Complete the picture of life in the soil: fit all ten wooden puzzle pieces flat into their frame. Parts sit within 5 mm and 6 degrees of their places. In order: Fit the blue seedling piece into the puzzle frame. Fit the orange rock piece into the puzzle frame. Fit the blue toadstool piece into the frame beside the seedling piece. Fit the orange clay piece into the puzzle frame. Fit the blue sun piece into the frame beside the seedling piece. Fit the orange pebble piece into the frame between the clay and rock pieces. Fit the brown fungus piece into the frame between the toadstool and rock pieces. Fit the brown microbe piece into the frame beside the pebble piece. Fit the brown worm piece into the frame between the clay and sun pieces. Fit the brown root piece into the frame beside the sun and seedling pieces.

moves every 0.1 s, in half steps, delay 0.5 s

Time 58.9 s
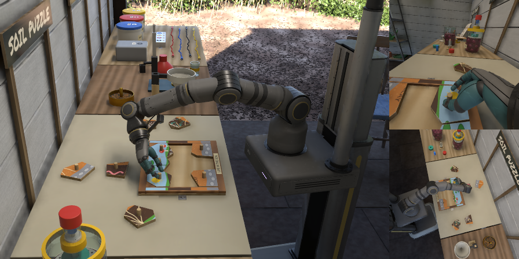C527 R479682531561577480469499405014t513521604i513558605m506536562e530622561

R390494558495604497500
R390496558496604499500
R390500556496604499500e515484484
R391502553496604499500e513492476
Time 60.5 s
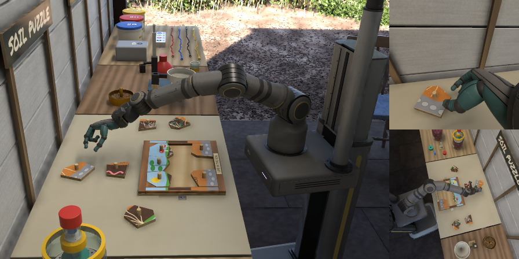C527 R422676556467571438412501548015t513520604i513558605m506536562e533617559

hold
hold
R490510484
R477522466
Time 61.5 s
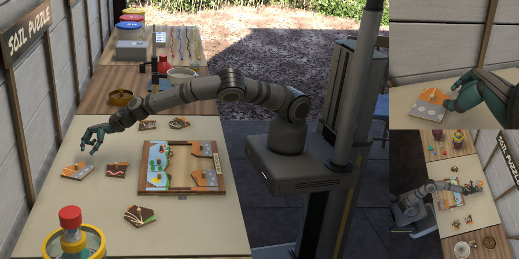C527 R419679555463572441415500553015t513520604i513558605m506536562e532620558

Rt500504500i500496500
Rt500503500i500496500
Rt500503500i500496500
Rt500503500i501495500
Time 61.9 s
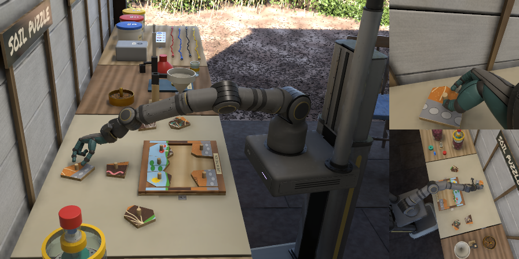C527 R413685547463572441415500553015t513520604i513558605m506536562e529630557

Rt500504500i501495500
Rt500504500i501495500
Rt500501499i500498499
Rt500505499i500495498m500500498
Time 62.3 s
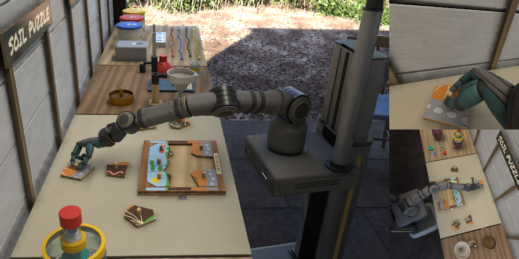C527 R412687545463572441415500553008t513525604i513553605m505536562e528633558

R500498500t501507498i501493497m501500497
R500488500
R500474500t500508498i501492498m500500497
R500454502t501508498i501493498m500500497
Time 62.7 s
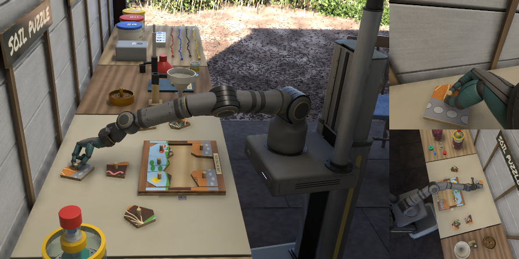C527 R412687545463572441415500553003t513527605i514549606m505536563e528633558

R500438502
R500436502m500500497
R500440502
R500458502
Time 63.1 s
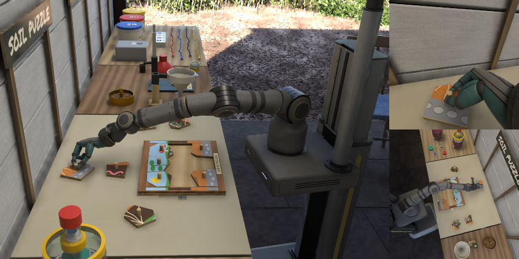C527 R412687545463572441415500553002t513528604i514548605m506537560e528633557

Rm500500498
hold
R500496500
Rm500501498
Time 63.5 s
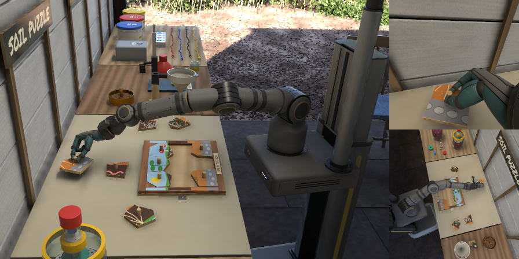C527 R412679545463571441415500553002t513528604i513548605m505537557e529629557

hold
B500501499
B496508495
B490521486
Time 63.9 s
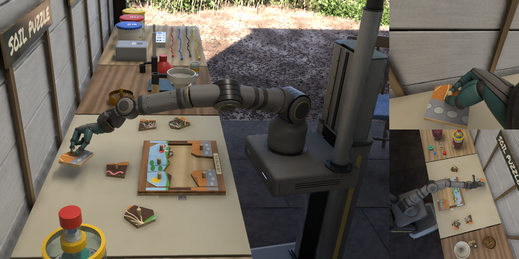C527 R412674545463572441415500553002t513528604i513548605m505537555e530627557

B484535477
B480545469
B478551465
R502498499500502500500 B477552465
R500500500 B479548468
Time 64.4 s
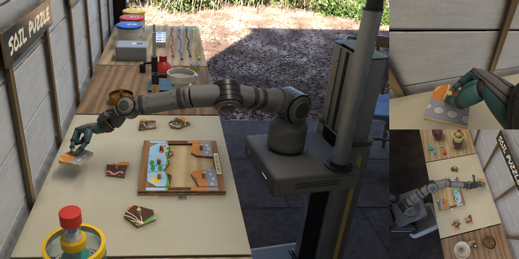C527 R413674545463572441416500554003t513528604i513548605m505538553e531627556

B483538474
B489525482
B495511492
hold
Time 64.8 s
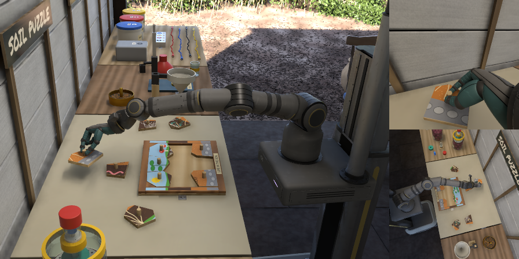C527 R422674545458572444420500560003t513528604i513548605m505538553e540627547

hold
hold
hold
hold
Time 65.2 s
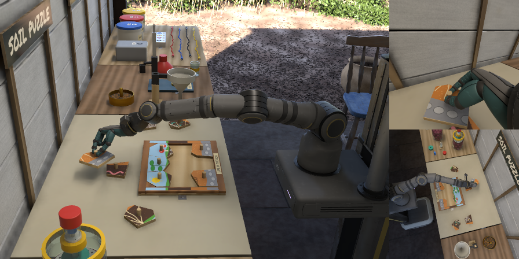C527 R430673544453572448426500567003t513528604i513548605m505538553e548627537

R501498502
hold
hold
R510498502500498500500
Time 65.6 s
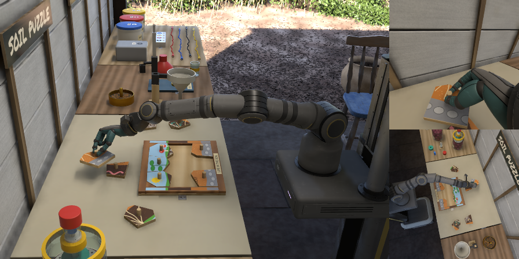C527 R430674545453572448426500567003t513528604i513548605m505538553e548627537

R520498506500496500500
R539496509500492500500
R558496512500486500500
R583496514500482500500
R603496516500476500500e548406510
R628494519500472500500
R645492522500466500500
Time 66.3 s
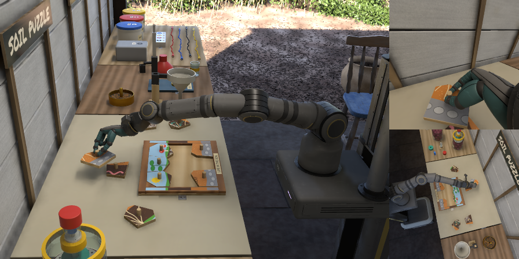C527 R431674545453572448425500567003t513528604i513548605m505538553e548626536

R657492526500464500500
R663492525500462500500
R666492526499462498500
R666492526499462498500
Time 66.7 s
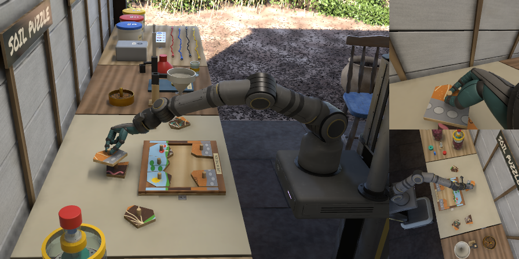C527 R442673547458571444420500561003t513528604i513548605m505538553e553613538

R666492526499462498500e566446532
R664494527499462498500
R656500524499464498500
R640510522499466498500
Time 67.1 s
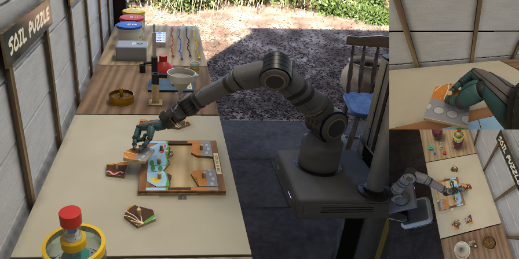C527 R465672551468571438411500546003t513528604i513548605m505538553e563599540

R606528517499474498500
R571546513499482498500
R536552508
R517546504
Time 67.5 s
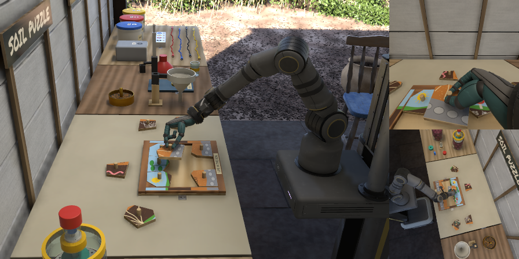C527 R491671554480572433404499528003t513528604i513548605m505538553e574590545

R505532502
R503518501
R501510502
hold
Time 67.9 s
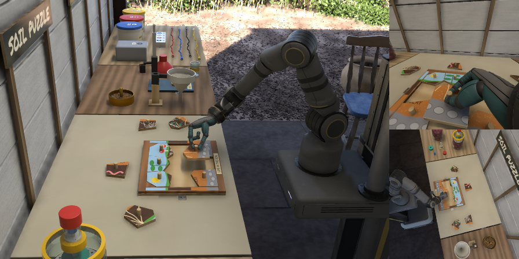C527 R509674557490572431401499513003t513528604i513548605m505538553e578587549

hold
hold
hold
hold
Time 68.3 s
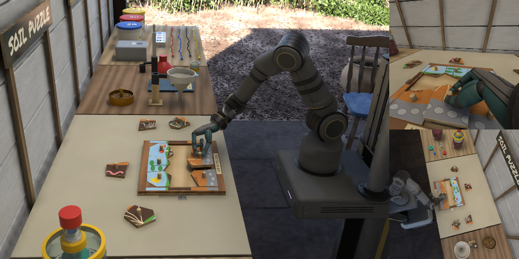C527 R512680557492571431401500512003t513528604i513548605m505538553e574590550

R497502499497502499500
R497506499496504500500
R497512499
R500516500497504499500
R500516500
R504516500
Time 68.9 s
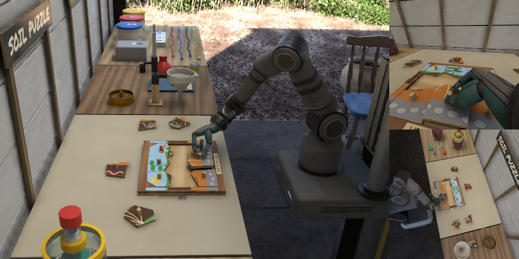C527 R512681557492572431401500511003t513528604i513548605m505538553e573590550

R506512499
R509508500t501506498i501495498
R508506499t500502499i500498499
Rt500499500i500501500
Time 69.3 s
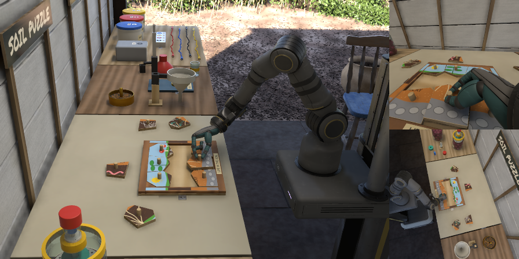C527 R511683557491570429401501513003t513528604i513548605m505538553e572591550

Rt500499500i500501500
Rt500498500i500502500
Rt500497500i500502500
Rt500494500i499506500m500500501
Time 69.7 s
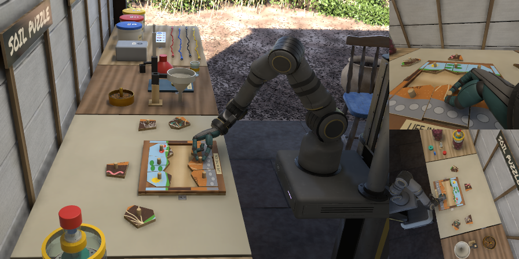C527 R512685557491570429401501514003t513528604i513549605m505538553e570592550

Ri499507500m500500502
Rt500496500m500499506
Ri500503500m500499504
R499496503m500499506
R499486503
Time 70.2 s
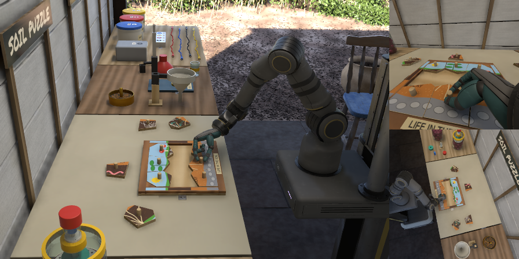C527 R513685557491570429401501514006t513526604i513551605m505538553e570592550

R497470508m500500504
R490454522500504500500
R479446546500510500500
R461450582502520499500e504496509
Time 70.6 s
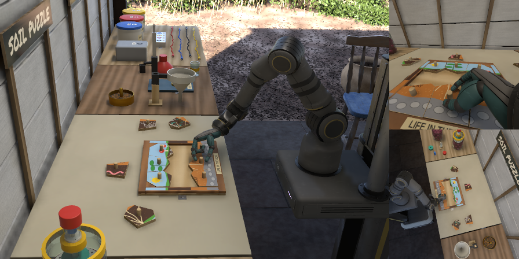C527 R513685557491570429401501514014t512521604i512558605m506537557e570592550

R446460613502528499500e480514513
R435472637502534499500
R429482648503536501500
R426490656503538501500
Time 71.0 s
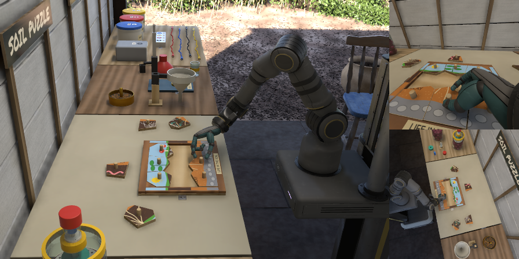C527 R512682558491570429401501514015t512520604i513558605m506536562e573590550

R425496659503538501500
R423500660503540501500
R423502660503540501500e447568554
R423504660502540499500
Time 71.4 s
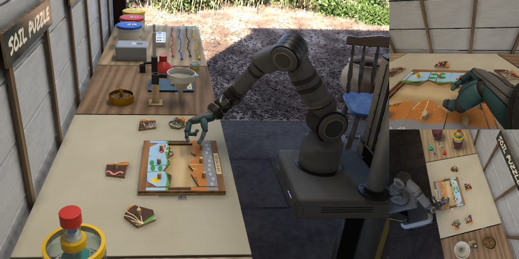C527 R505675573482571432404501526015t512520604i513558605m506536562e572591552

R424506657502540499500
R428508647502538499500
R435512633503534501500
R447514608503530501500
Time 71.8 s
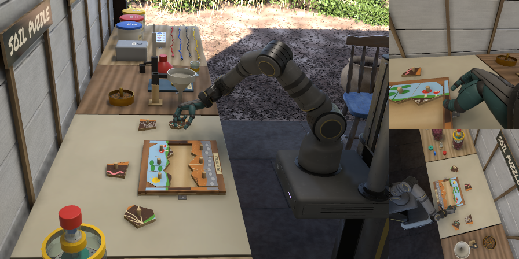C527 R493673597470572437411501545015t512520604i513558605m506536562e563599559

R458518584503524501500
R472518556
R482518534501510502500
R492514517
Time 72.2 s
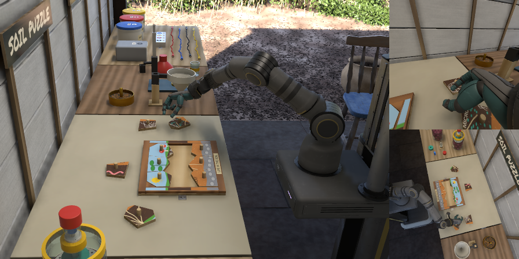C527 R481674622458573445421502562015t512520604i513558605m506536562e556610569

hold
hold
hold
hold
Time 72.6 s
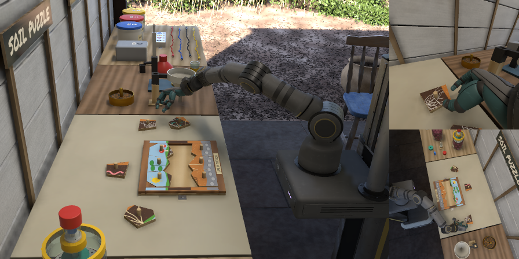C527 R474677637452573452430501572015t512520604i513558605m506536562e554620578

hold
hold
R485510485
R470520471
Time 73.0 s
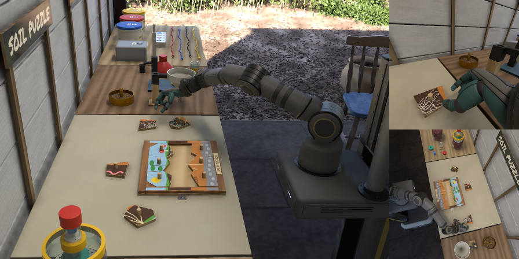C527 R473678639450573453432500573015t512520604i513558605m506536562e554622579

R453532457502500499500e481524476
R446538451
R452534455
R463526466t500503500i500497500
R478518479t500505500i500495500
R489514490i500495500
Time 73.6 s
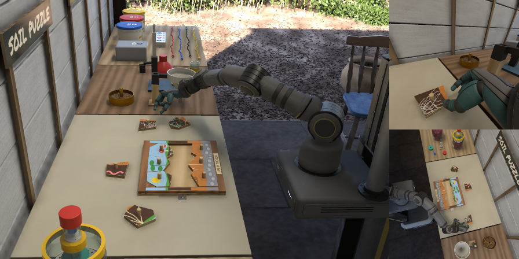C527 R471679637450573453432500573015t512520604i513558605m506536562e553623578

Rt500504500i500494500
Rt500504500i500495500
Rt500504500i501494500
Rt500504500i501494500
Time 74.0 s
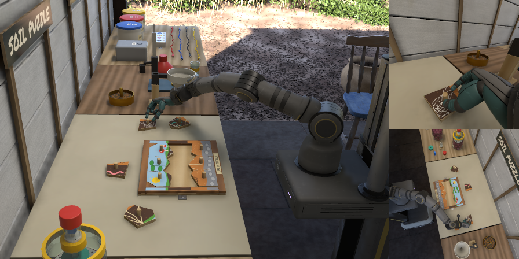C527 R464685631450573454432500573014t512521604i513558605m506536562e551627575

Rt500501500i500497500
Rt501504499i501495498m500500499
Rt501508497i502491496m500500497
hold
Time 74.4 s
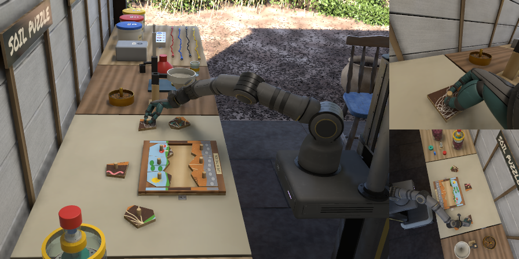C527 R462687629450573454432500573005t513526604i513551606m506536562e550628575

R500498500t500510497i501491497m500500497
R500488500m500500497
R500476500
R502458495500504500500t501509498m500500497
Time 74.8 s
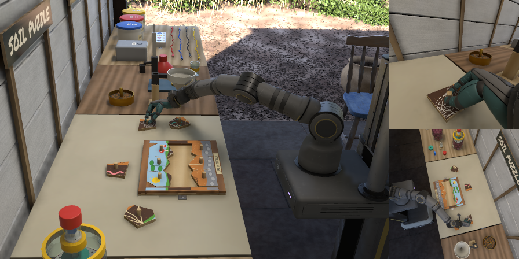C527 R462687629450573454432500573003t513527605i513549606m506536562e550628575

R506442489500508500500
R517434473500522500500
R531436456500538500500m500500498
R545448433500556500500e529396376
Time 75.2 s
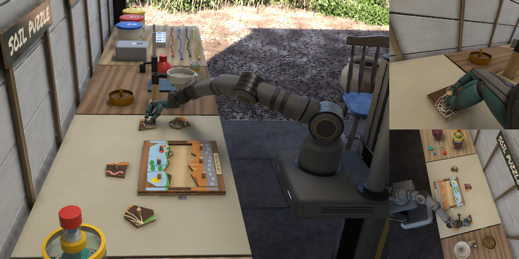C527 R462687629450573454432500573002t513528604i513548605m506537558e550628575

R557462416500568500500e544398361
R564476407500576500500m500501499e557410360
R569486403499580498500e565424374
R571494402499582498500
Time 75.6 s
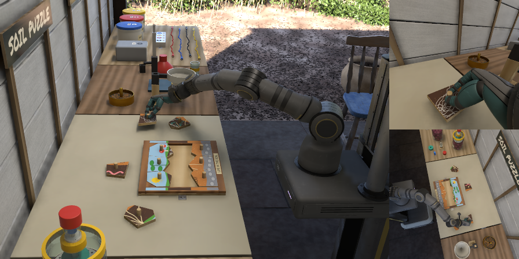C527 R463679628448573456435500576002t512528605i513548606m506537555e551622571

R570498400499584498500
R568500401499584498500e558462438
R566502400499584498500e546478450
R566506400499584498500
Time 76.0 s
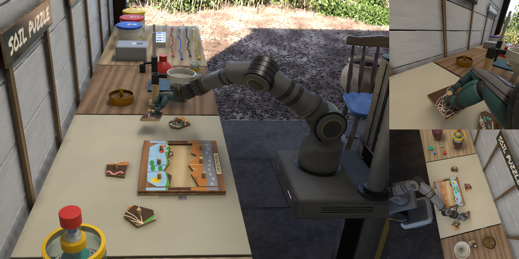C527 R469672618436573475463499593002t512528605i513548606m506537554e556606551

R563510399499582498500
R559514405499578498500
R551520412499572498500
R543532427499560498500
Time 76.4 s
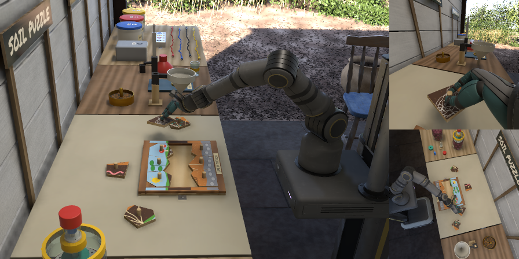C527 R479671604431573504506500600002t512528605i513548606m506538553e566597537

R533542444499546498500e471534484
R520544465499530498500e472528497
R512540482e476520506
R504528494500508500500e484512509
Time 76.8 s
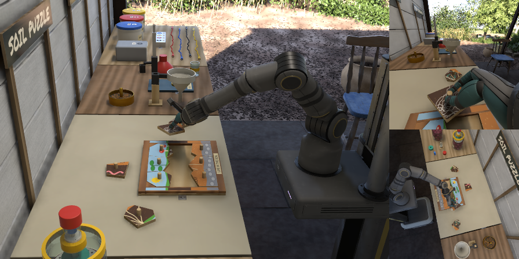C527 R489671590439573532547500588002t512528605i513548606m506538553e570597529

R502518499e489506509
Re492502508
hold
hold
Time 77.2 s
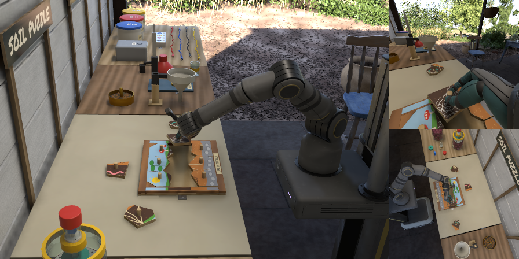C527 R496677580451573547570500572002t512528605i513548606m506538553e566602526

hold
hold
R498504501t502509497m500500499
R498508501499500503500
